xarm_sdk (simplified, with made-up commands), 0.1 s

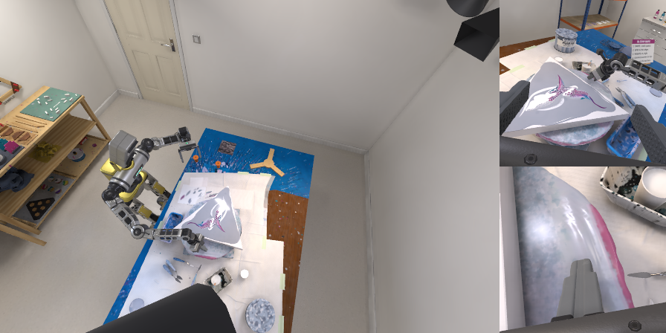R 707 -307 881, 57 -9 -82, 4 -99 14, 0. L 449 160 1218, 58 -76 -29, -79 -61 1, 110. Base. Camera 986 -613 2489, -9 55 -83, 96 27 7
right.set_servo_cartesian([706.8, -306.8, 881.1, 170.6, -34.0, 7.3])
right.set_gripper_position(0)
left.set_servo_cartesian([448.8, 159.8, 1218.5, 178.4, -72.9, -50.7])
left.set_gripper_position(850)
base.move(0.0, 0.0, 0.0)

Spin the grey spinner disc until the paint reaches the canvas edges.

right.set_servo_cartesian([694.3, -282.2, 874.6, 170.7, -29.0, 6.3])
right.set_gripper_position(1)
left.set_servo_cartesian([448.8, 160.1, 1218.0, 178.4, -72.9, -50.6])
base.move(-0.2, 0.0, 0.0)
